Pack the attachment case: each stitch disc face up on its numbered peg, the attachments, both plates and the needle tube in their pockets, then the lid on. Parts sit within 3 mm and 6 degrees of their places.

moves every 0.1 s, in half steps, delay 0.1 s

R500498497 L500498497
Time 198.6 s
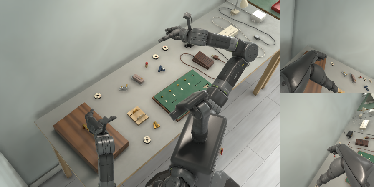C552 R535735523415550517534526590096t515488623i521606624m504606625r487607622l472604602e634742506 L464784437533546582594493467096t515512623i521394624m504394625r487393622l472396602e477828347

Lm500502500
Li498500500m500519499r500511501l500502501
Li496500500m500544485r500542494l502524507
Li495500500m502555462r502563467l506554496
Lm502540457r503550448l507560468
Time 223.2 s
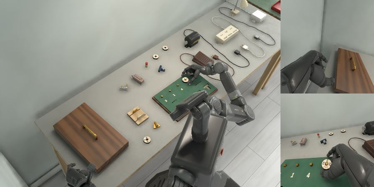C552 R580838544435567465453500588033t515514625i514580625m506544574r490540565l478540558e651828470 L443805381514570570598500479038t515490624i515417625m507456574r490460566l479461560e496832306

R490418502500502500500t500496500i500504500l501499501
R477404502501506498500
R459412503500512497500t500497500
R438436506501518496500
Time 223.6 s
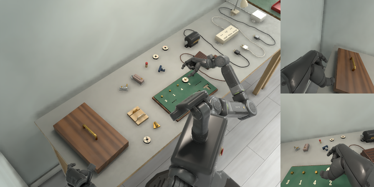C552 R578824544434568467455500589037t515511625i514583625m506544574r490540566l479539559e653823475 L443805381514570570598500479038t515490624i515417625m507456574r490460566l479461560e496832306

R431468509503520497500e501470534
R434488508503518497500
R451500506503514497500
R468506505501510498500
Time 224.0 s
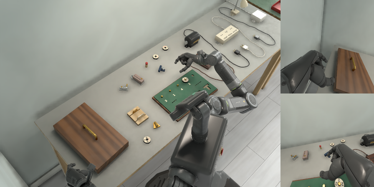C552 R566815547433570476466500594039t515510625i514584625m506544574r490540566l479539559e654817482 L443805381514570570598500479038t515490624i515417625m507456574r490460566l479461560e496832306

R483508502
R493504499500502500500
hold
hold
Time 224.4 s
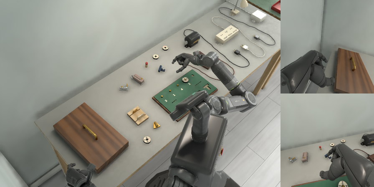C552 R562817547432570479471500596039t515510625i514584625m506544574r490540566l479539559e653816484 L443805381514570570598500479038t515490624i515417625m507456574r490460566l479461560e496832306

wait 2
B499498500
B496491500
B492481500
B488470500
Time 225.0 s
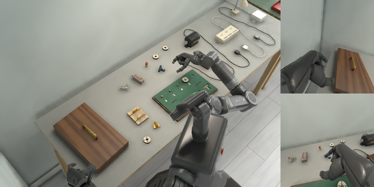C552 R562816548432571479471500596039t515510625i514584625m506544574r490540566l479539559e654816485 L443806381515570570598500479038t515490624i515417625m507456574r490460566l479461560e497832307

R505502507 B484460500
B481452500
B478445501
B476441501
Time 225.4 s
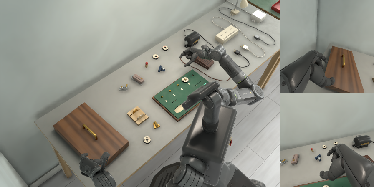C552 R577817562432571479471500596039t515510625i514584625m506544574r490540566l479539559e666816497 L458805396514570570598500479038t515490624i515417625m507456574r490460566l479461560e509832319

B475438500
B474436500
B475437500
B475437501
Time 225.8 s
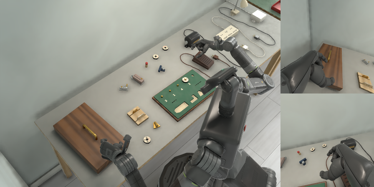C552 R595817579432570479471500596039t515510625i514584625m506544574r490540566l479539559e686816516 L476805413514570570598501479038t515490624i515417625m507456574r490460566l479461560e528832338

B477441500
B479447500
B481453500
B485463501
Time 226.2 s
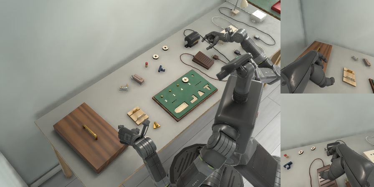C552 R616817600432570479470500596039t515510625i514584625m506544574r490540566l479539559e705816535 L497805434514570570598501480038t515490624i515417625m507456574r490460566l479461560e548832357

B489473500
B493483500
B496492500
hold
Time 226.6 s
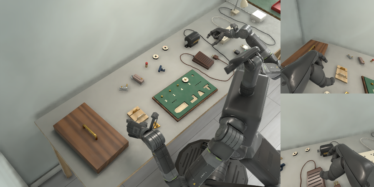C552 R623817608432570479470500595039t515510625i514584625m506544574r490540566l479539559e715816545 L505805441514570570598500480038t515490624i515417625m507456574r490460566l479461560e558833366

hold
hold
L500498503
hold
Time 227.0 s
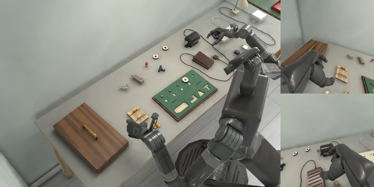C552 R623817608432571479470500595039t515510625i514584625m506544574r490540566l479539559e715816545 L505805441514570570598500480038t515490624i515417625m507456574r490460566l479461560e558832366

hold
hold
R489486501500502500500
R475476503501506498500
R449476505501514496500
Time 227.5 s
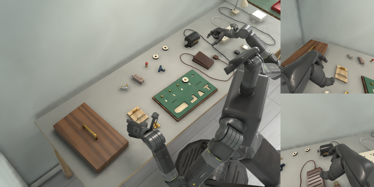C552 R623817608432570479470500596039t515510625i514584625m506544574r490540566l479539559e715816545 L505805441514570570598500480038t515490624i515417625m507456574r490460566l479461560e558832366

R428486509501522493500
R405494512502528491500
R391496514502532491500
R385496514502536491500
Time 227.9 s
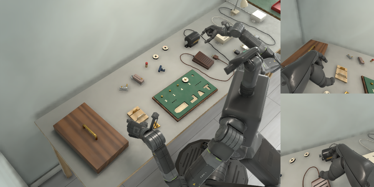C552 R610813610433573489484500599039t515510625i514584625m506544574r490540566l479539559e710810557 L505805441514570570598500480038t515490624i515417625m507456574r490460566l479461560e558832366

R382498515502536491500
R384504516500536490500
R389512515499534492500
R391528514499534492500
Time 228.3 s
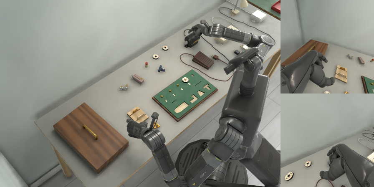C552 R586814614437578505508500600039t515510625i514584625m506544574r490540566l479539559e692793579 L505805441514570570598500480038t515490624i515417625m507456574r490460566l479461560e558832366

R399544513498532493500e350382545
R418560508499526494500e363424525
R442570504498518496500
R467566502498510499500
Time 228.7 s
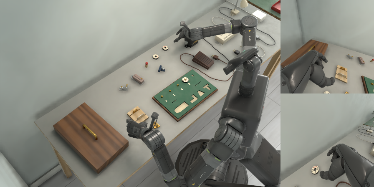C552 R566823618444581517529500596039t515510625i514584625m506544574r490540566l479539559e663770590 L505806441514570570598500480038t515490624i515417625m507456574r490460566l479461560e558833366

R484558500e449490499
R494540501500502500500
R498524499
R501512498
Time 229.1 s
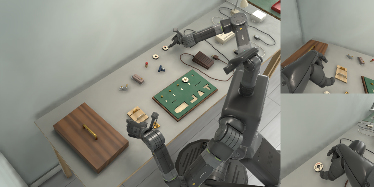C552 R561835619446582519534500594039t515510625i514584625m506544574r490540566l479539559e651767590 L505805441514570570598500480038t515490624i515417625m507456574r490460566l479461560e558832366

hold
hold
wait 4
R504496498
hold
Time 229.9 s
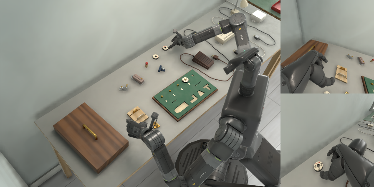C552 R561837619446582519534500594039t515510625i514584625m506544574r490540566l479539559e650767590 L505805441514570570598500480038t515490624i515417625m507456574r490460566l479461560e558832366

R504496498
hold
hold
R490504500
R479510501
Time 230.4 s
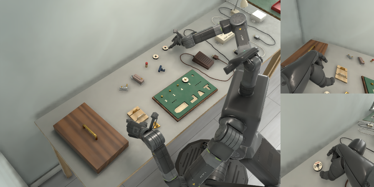C552 R562837619446582519534500594039t515510625i514584625m506544574r490540566l479539559e651767590 L505805441514570570598500480038t515490624i515417625m507456574r490460566l479461560e558832366

R469520500
R467528502
R472532500
R480532502t500503500i500497500e458500494
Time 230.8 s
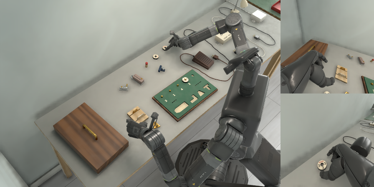C552 R556841619446582519534500594039t515510625i514584625m506544574r490540566l479539559e643767590 L505805441514570570598500480038t515490624i515417625m507456574r490460566l479461560e558832366

R490526500502500501500i501497500
R497518500t501506500i501495500m500500497r500501498l500500498
R501508498t501500500i500499500m500499500r499500500l500500501
Rt500504500i500495500m500500499r500500499l500500499
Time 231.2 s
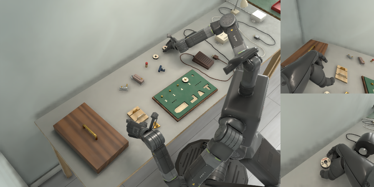C552 R553847620446582520534500594034t516513625i515580625m506544573r490540565l479539559e637768589 L505805441514570570598500480038t515490624i515417625m507456574r490460566l479461560e558832366

Rt499500500i500501500m500500502r500500501l500500501
Rt499502500i500498500
Rt499507500i500493500
Rt499512500i500489500
Rt499505499i500496499m500500499l500500499
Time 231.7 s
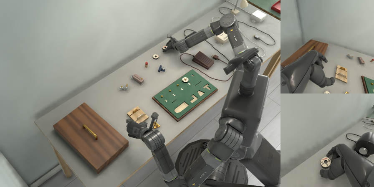C552 R553847620446582520534500594031t517514625i515577625m506544574r490540566l479539559e637768589 L505805441514570570598500480038t515490624i515417625m507456574r490460566l479461560e558832366

Rt499505499i500495499m500500497r500500497l500500498
Rt498506499i500494499l501500497
Rm500500497r500500497
Rm500500497r500500497l501501498
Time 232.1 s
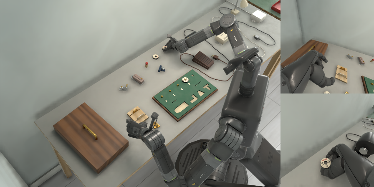C552 R553847620446581520534500594024t517520624i515573625m506544572r490540564l479539557e637768589 L505805441514570570598500480038t515490624i515417625m507456574r490460566l479461560e558832366

hold
Rt499505499m500500497r500501498l500501498
hold
hold
R503486500
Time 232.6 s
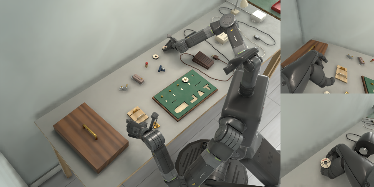C552 R553847620445581520534500594023t516520624i515572625m507544568r490541560l479540555e637768589 L505805441514570570598500480038t515490624i515417625m507456574r490460566l479461560e558832366

R503468497
R500442490500496500500i501496499
R501430477500488500500
R499434458500478500500m500500501
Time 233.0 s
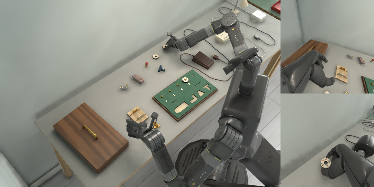C552 R553843620446582520534500594023t515520624i515572625m507544567r490541560l479540554e639766589 L505805441514570570598500480038t515490624i515417625m507456574r490460566l479461560e558832366

R497448438500468500500t501504500
R494470425500462500500
R492484424500460500500
R494496422500462500500
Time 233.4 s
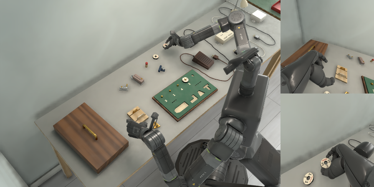C552 R552831607443582508513500599023t516520625i516572625m506544568r490541560l479540554e647763589 L505805441514570570598500480038t515490624i515417625m507456574r490460566l479461560e558832366

R494498425500462500500
R495498424500460500500
R494496422500460500500
R494498422499460502500
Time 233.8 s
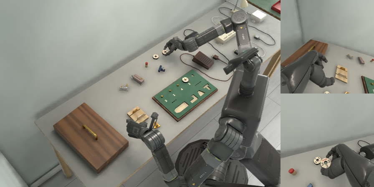C552 R550831594443582495490499599023t516520625i516572625m506544568r490541560l479540554e651763589 L505805441514570570598500480038t515490624i515417625m507456574r490460566l479461560e558832366

R492498424499460502500
R492498424500460500500
R492498424500460500500
R492498424500462500500
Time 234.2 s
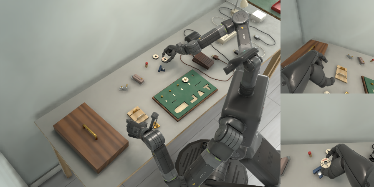C552 R548831575447582477459499591023t516520625i516572625m506544568r490541560l479540554e652763589 L505805441514570570598500480038t515490624i515417625m507456574r490460566l479461560e558832366

R492498424499462502500
R492498424499460502500
R492500424498460499500t502505499i500496500
R491498423498460499500
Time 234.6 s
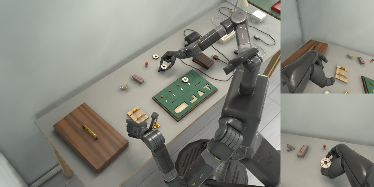C552 R546831561454582465438499579023t516520625i516572625m506544568r490541560l479540554e649761589 L505805441514570570598500480038t515490624i515417625m507456574r490460566l479461560e558832366

R489496421500460500500
R492498421500460500500
R491498423500462500500
R491498423499462502500
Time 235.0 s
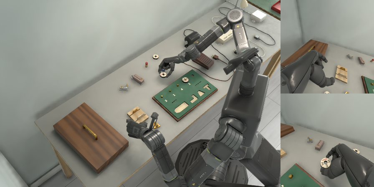C552 R544831543468582452417500555023t517521624i515573625m506544568r490541560l479540554e642757587 L505805441514570570598500480038t515490624i515417625m507456574r490460566l479461560e558832366

R491498423499460502500t499504499
R492498421499460502500
R492498424500462500500
R493498427500464500500
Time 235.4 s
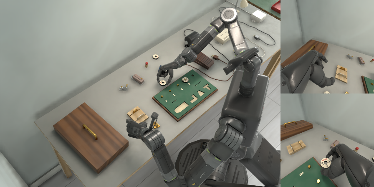C552 R543831529480582446406500534023t517520624i515573625m506544568r490541560l479540554e631753584 L505805441514570570598500480038t515490624i515417625m507456574r490460566l479461560e558832366

R492502437500468500500
R495512449498474499500
R498522462498482499500
R498524480499490502500
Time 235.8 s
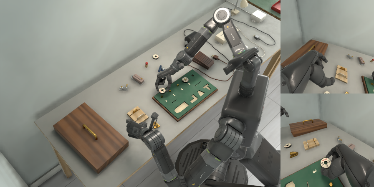C552 R541832513496582443400500508023t516520624i515573625m506544568r490541560l479540554e619749578 L505805441514570570598500480038t515490624i515417625m507456574r490460566l479461560e558832366

R501520493
R502510501
hold
hold
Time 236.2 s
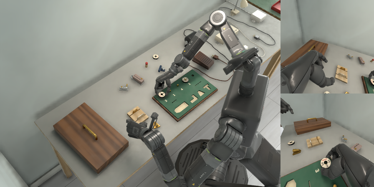C552 R541836511498582442400500503023t516520624i515573625m506544568r490541560l479540554e616753579 L505805441514570570598500480038t515490624i515417625m507456574r490460566l479461560e558832366

hold
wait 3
R503500500
hold
hold
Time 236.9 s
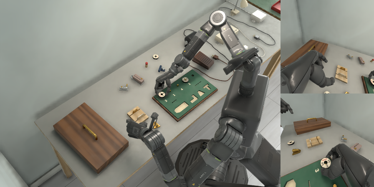C552 R541837511498582442400500503023t516520624i515573625m506544568r490541560l479540554e616754579 L505805441514570570598500480038t515490624i515417625m507456574r490460566l479461560e558832366

hold
R504500501
R507504501501498498500
R507504501
R504504501500500500500
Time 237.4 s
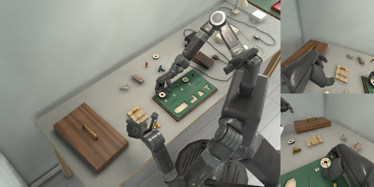C552 R542838511499582442400500503023t516520624i515573625m506544568r490541560l479540554e616754579 L505805441514570570598500480038t515490624i515417625m507456574r490460566l479461560e558832366

R503504500
R503504500
R503504500
R502504501
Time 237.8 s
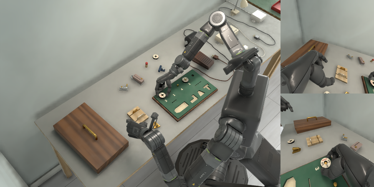C552 R542839511499582442400500503023t516520624i515573625m506544568r490541560l479540554e616755579 L505805441514570570598500480038t515490624i515417625m507456574r490460566l479461560e558832366

hold
R503500500
hold
hold
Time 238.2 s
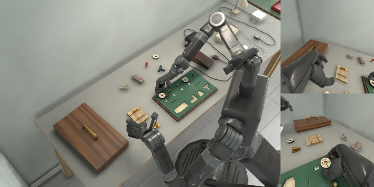C552 R542839511499582442400500503023t516521624i515573625m506544568r490541560l479540554e616756580 L505805441514570570598500480038t515490624i515417625m507456574r490460566l479461560e558832366

hold
R503502500
R503506500t500502500i500496499
R502506501t500501500i500499500
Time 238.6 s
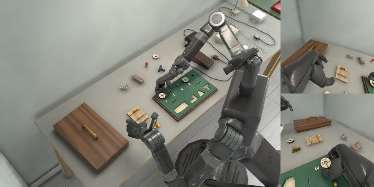C552 R542840511499582442400500503023t516521624i515573626m506544568r490541560l479540554e616757580 L505805441514570570598500480038t515490624i515417625m507456574r490460566l479461560e558832366

R502504501t500499500i500501500
Rt500499500i500501500
Rt500498500i500502500
Rt500497500i500503500
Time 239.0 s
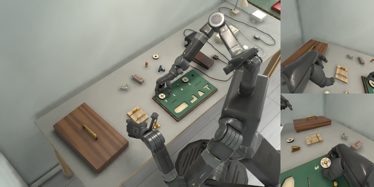C552 R542841511499582442400500503025t516519624i515574625m506544568r490541560l479540554e616758580 L505805441514570570598500480038t515490624i515417625m507456574r490460566l479461560e558832366

Rt500495500i500506500m500500501r500500501l500500501
Rt499496500i500507500m500500503r500500502l500499502
Rt499497500m500500504r499500503l500498503
Ri500504500m500500504r499500503
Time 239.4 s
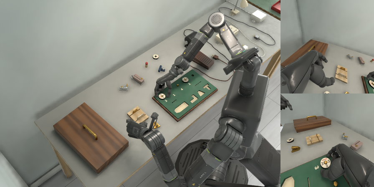C552 R542841511499582442400500503031t516515624i515579625m506544569r491541561l479540555e616758580 L505805441514570570598500480038t515490624i515417625m507456574r490460566l479461560e558832366

R503490500i500502500m500500503r500500502l500500502
R503474500r500500502
R501462514500504500500i500498500r500500502l501500502
R503460541500510500500
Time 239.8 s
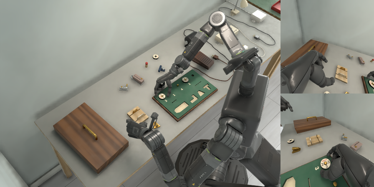C552 R542838511498582442400500503034t515514624i515583625m506544574r490541565l478539558e616756580 L505805441514570570598500480038t515490624i515417625m507456574r490460566l479461560e558832366

R502470574500518500500t500496500i500501500
R501482599500524500500
R501494612500528500500
R503498613500530500500
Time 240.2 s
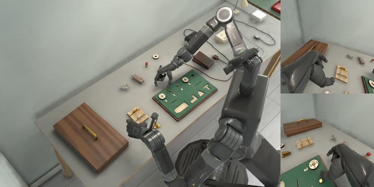C552 R542833527490582443401500517038t515511624i515583625m506544574r490541566l479539560e624749580 L505805441514570570598500480038t515490624i515417625m507456574r490460566l479461560e558832366

R502498615500530500500
R502498615503530500500
R502498615503530500500
R501498612501530498500
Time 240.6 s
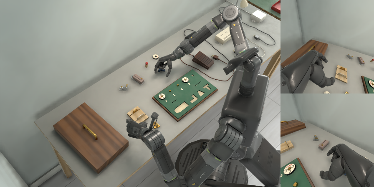C552 R542833551479582447407500537038t515510624i515583625m506544574r490541566l479539560e634748583 L505805441514570570598500480038t515490624i515417625m507456574r490460566l479461560e558832366

R501498612500528500500
R501498612502528501500
R500498614502530501500
R500498614500530500500
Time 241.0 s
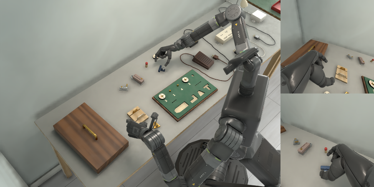C552 R541833571470582451415500553038t515510624i515583625m506544574r490541566l479539560e638747583 L505805441514570570598500480038t515490624i515417625m507456574r490460566l479461560e558832366

R501498609500528500500
R500498601501528498500
R502500587503524500500
R501506568503518500500
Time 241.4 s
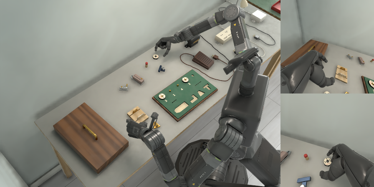C552 R541833596460582459429501571038t515510624i515583625m506544574r490541566l479539560e637746582 L505805441514570570598500480038t515490624i515417625m507456574r490460566l479461560e558832366

R502514548500514500500
R501516527500508500500
R501512511
R502504501
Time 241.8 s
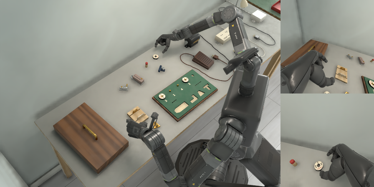C552 R541836606457582463435501576038t515510624i515583625m506544574r490541566l479539560e635748583 L505805441514570570598500480038t515490624i515417625m507456574r490460566l479461560e558832366

hold
hold
R501498498
hold
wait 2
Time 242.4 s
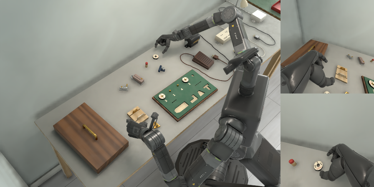C552 R541837606457582463435500576038t515510624i515583625m506544574r490541566l479539560e635750584 L505805441514570570598500480038t515490624i515417625m507456574r490460566l479461560e558832366

hold
hold
R501496498
R500496497
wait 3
R495504491
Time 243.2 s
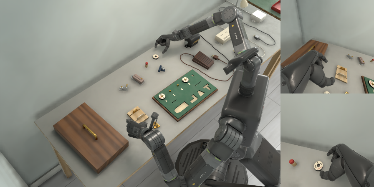C552 R541837605457582463435500576038t515510624i515583625m506544574r490541566l479539560e635750584 L505805441514570570598500480038t515490624i515417625m507456574r490460566l479461560e558832366

R487512481
R481522476
R479528475
R482532478500502503500
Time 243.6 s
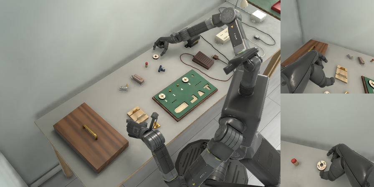C552 R538840602457582463435501576038t515510624i515583625m506544574r490541566l479539560e635753585 L505805441514570570598500480038t515490624i515417625m507456574r490460566l479461560e558832366

R487532484t500503500i500497500
R496528492t500505500
R498516496t500506500i500495500m500500497r500500498l500501498
R501508498t500501500i500498500m500500501r500499500l500501500
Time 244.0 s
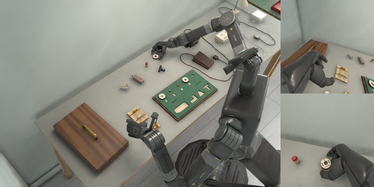C552 R535847599456582463436500577034t515513624i515581625m506544574r490541566l479539560e636763588 L505805441514570570598500480038t515490624i515417625m507456574r490460566l479461560e558832366

Ri499500500m500500501
Rt499499500i500501500r500500501l500500501
Rt499502500i500497500
Rt499508500i500492500
Rt499505500i500494500
